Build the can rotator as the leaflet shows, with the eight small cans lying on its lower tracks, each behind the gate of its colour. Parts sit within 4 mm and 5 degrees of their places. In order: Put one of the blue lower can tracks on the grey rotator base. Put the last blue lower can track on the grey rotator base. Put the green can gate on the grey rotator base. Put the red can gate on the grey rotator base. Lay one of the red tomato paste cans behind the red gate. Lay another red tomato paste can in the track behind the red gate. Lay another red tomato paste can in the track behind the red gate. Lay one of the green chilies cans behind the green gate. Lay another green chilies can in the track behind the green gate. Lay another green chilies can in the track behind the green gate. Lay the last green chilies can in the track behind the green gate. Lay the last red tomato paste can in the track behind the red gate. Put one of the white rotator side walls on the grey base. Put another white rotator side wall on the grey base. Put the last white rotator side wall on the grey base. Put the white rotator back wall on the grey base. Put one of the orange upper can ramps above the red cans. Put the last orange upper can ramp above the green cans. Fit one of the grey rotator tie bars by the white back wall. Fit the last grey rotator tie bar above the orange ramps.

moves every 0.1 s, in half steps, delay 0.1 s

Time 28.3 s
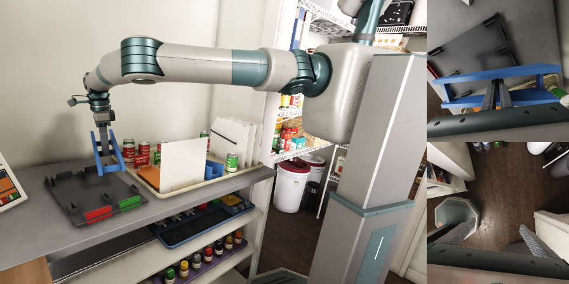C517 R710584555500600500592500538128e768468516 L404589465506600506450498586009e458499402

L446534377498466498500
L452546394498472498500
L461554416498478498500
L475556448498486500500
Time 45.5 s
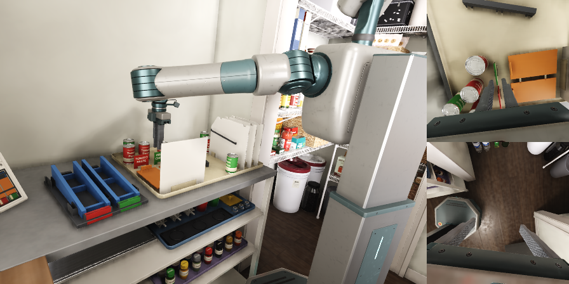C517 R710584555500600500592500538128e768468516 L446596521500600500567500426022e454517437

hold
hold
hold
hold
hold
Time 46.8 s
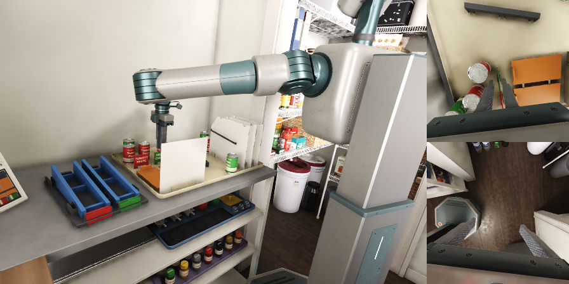C517 R710584555500600500592500538128e768468516 L447598522500600500566500425022e454518438

L505540497
L502538498
L500530498
L500518498
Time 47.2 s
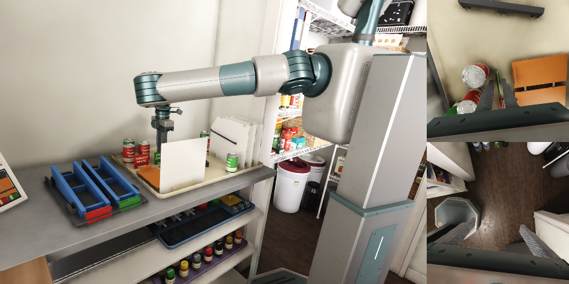C517 R710584555500600500592500538128e768468516 L448605522500600500566500425022e455521439

hold
hold
L500498498500500500478
hold
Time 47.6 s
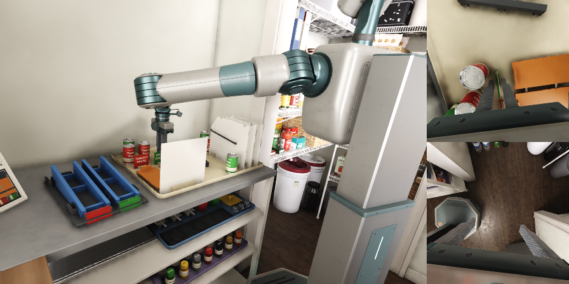C517 R710584555500600500592500538128e768468516 L448607522500600500566500425022e455521439

hold
hold
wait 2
L502484500
L502470500
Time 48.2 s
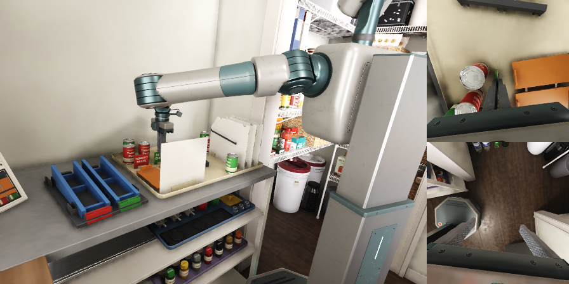C517 R710584555500600500592500538128e768468516 L448606522500600500566500425004e455521439

L500456498
L501454496
L500458484
L500464470
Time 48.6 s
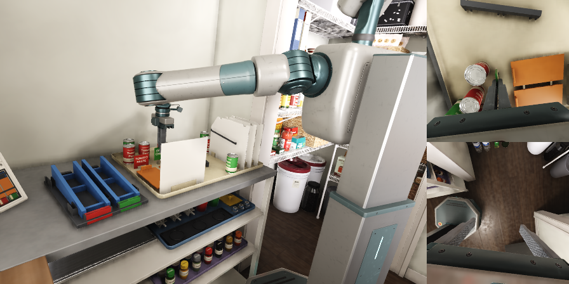C517 R710584555500600500592500538128e768468516 L448600522500600500566500425004e454519439

L500464443502498498500
L499462417
L499458393503498496500
L499456379503498496500
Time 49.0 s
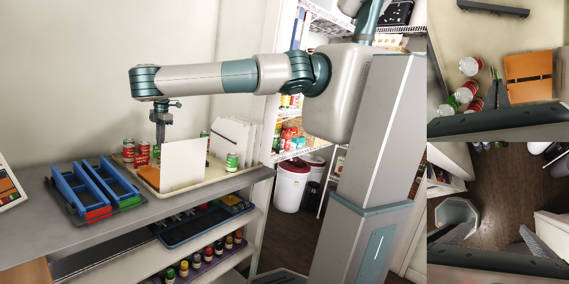C517 R710584555500600500592500538128e768468516 L447593510500600501566501425004e454512425

L496458370503496494500
L494462368503496494500
L490468367503496494500
L488474367505496495500
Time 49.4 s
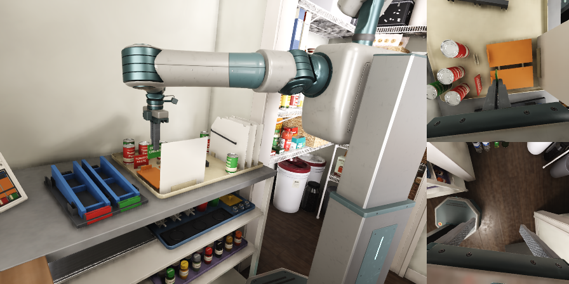C517 R710584555500600500592500538128e768468516 L446588491503600503568500426004e456503409

L484484367505496495500
L485494365505496495500e549432398
L487502365505496495500e551436408
L489506365505496495500
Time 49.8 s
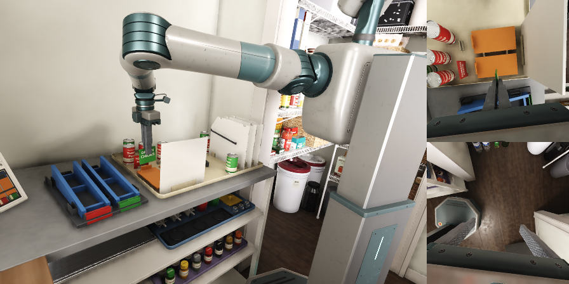C517 R710584555500600500592500538128e768468516 L444585469505600506569500428004e463490391

L491510363503496494500
L491512363503496494500
L493516364
L492522368503498496500e548468446
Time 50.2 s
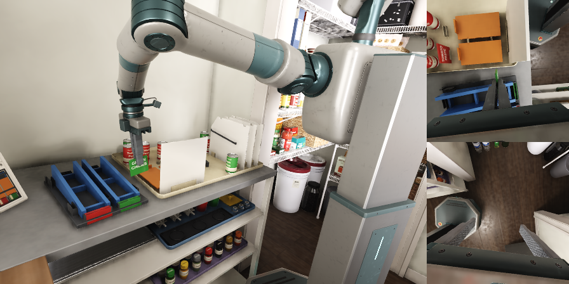C517 R710584555500600500592500538128e768468517 L442587446509599508571500430004e471480377

L494530384e539486455
L495536404502498498500e527496469
L497540437
L499538464
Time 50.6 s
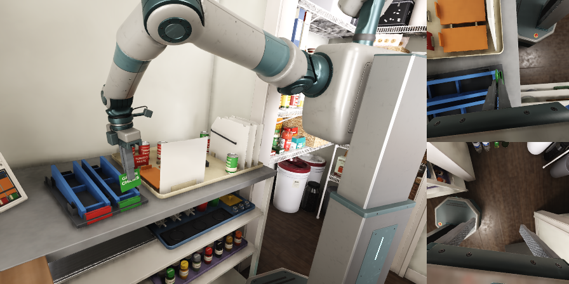C517 R710584555500600500592500538128e768468516 L441593427510599510572500430004e478476369

L500526486
hold
hold
hold
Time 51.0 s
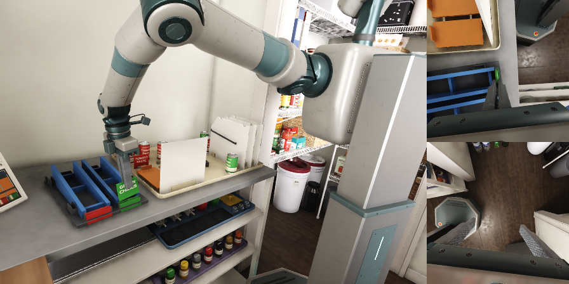C517 R710584555500600500592500538128e768468516 L440597424510599510572500430004e478476369

L502498498
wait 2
L502506500
L502512502
L502518502
L502518500
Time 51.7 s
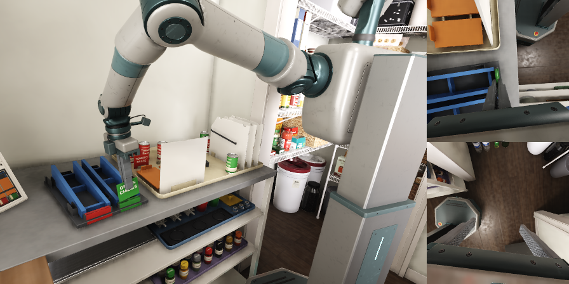C517 R710584555500600500592500538128e768468516 L441598425510599510572500430004e478477370

L500514498
L499508496498500502500
L499508496495500503500
L502510498493500507500
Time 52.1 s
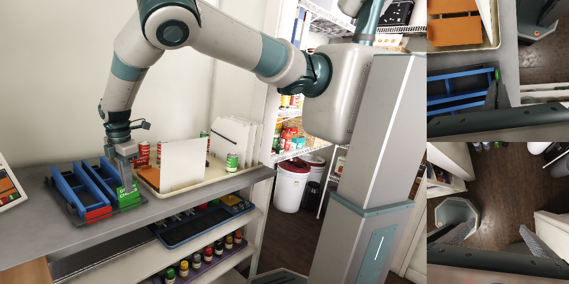C517 R710584555500600500592500538128e768468516 L440601425510599510572500430004e477478371

L504512501488500510500
L506510503486500514500
L506510503486502512500
L506510503491502509500
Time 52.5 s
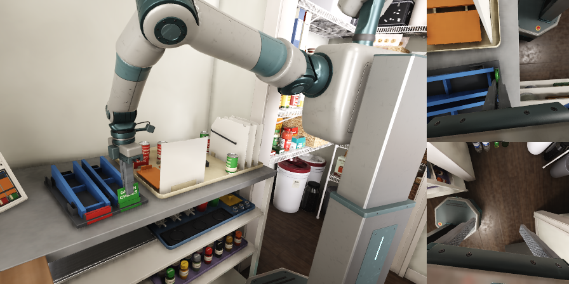C517 R710584555500600500592500538128e768468516 L441603425504600504572500431004e475477373

L504506503
L502502500498500502500
L502502500
hold
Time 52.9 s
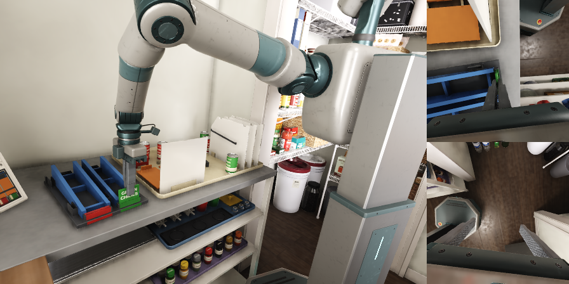C517 R710584555500600500592500538128e768468516 L441604425500600500572500430004e474477375

hold
L502502500500500500514
hold
hold
hold
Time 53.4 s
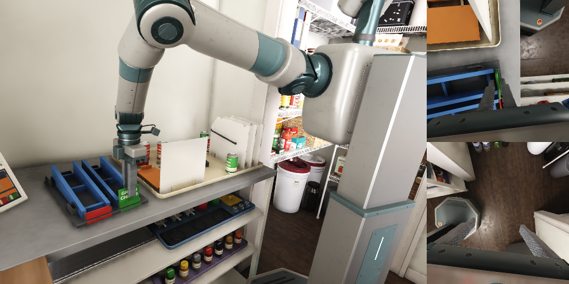C517 R710584555500600500592500538128e768468516 L441604426500600500572500430018e474477375

L500496498
L500484498
L500470498
L502456498e519486478
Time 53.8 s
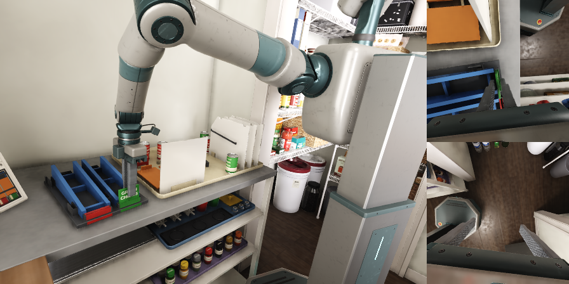C517 R710584555500600500592500538128e768468516 L441603425500600499572500430018e474477375

L502450502
L500448516
L495450536
L491454567
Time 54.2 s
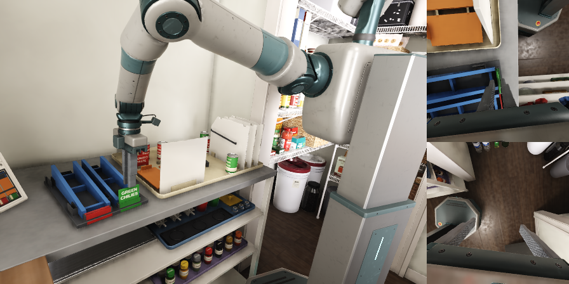C517 R710584555500600500592500538128e768468517 L441594428500600500572500430018e477474372

L485456593500502500506
L482462615500504500500
L479466624
L476474628500504500500
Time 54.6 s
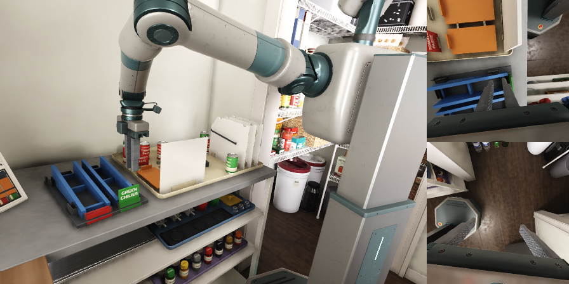C517 R710584555500600500592500538128e768468517 L438587445500600499571500429024e471479379

L476482630500504500500
L474492630502504500500
L474500630502506500500
L476510630
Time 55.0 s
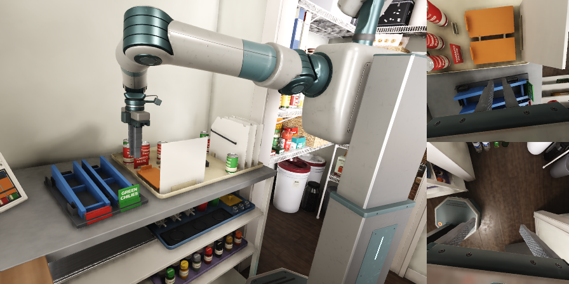C517 R710584555500600500592500538128e768468517 L433586467500600499569499427024e462490392

L478520630500504500500
L480530628500504500500
L483534625
L486538617502504502500e481566606
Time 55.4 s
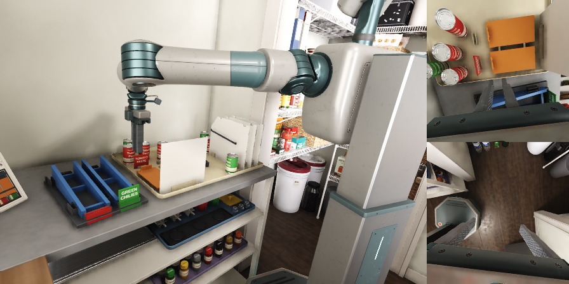C517 R710584555500600500592500538128e768468516 L430589487501600499567499426024e457501406

L490538604e486550601
L493534578e493540576
L495526552e496528554
L498516526
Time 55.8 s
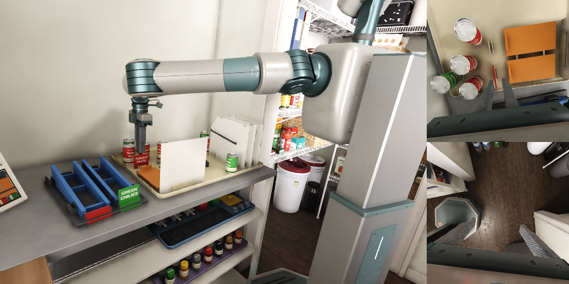C517 R710584555500600500592500538128e768468516 L428596504501600500566499425024e454513425

hold
hold
hold
L504508499
L506520497
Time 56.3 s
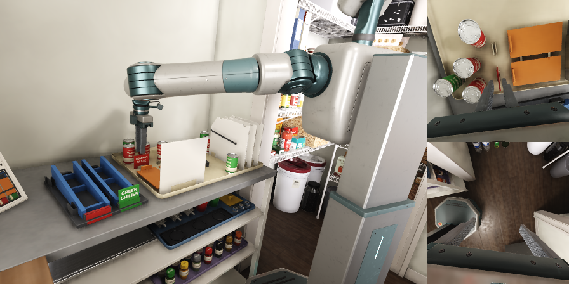C517 R710584555500600500592500538128e768468516 L428597506500600500566500425024e454513426

L508534497
L506538497
L502538498
L500530498
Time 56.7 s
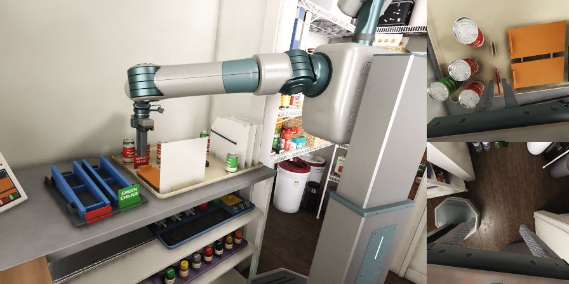C517 R710584555500600500592500538128e768468516 L429603506500600500566500425024e454515427

L502518498
L502508498
hold
L502498498500502500476
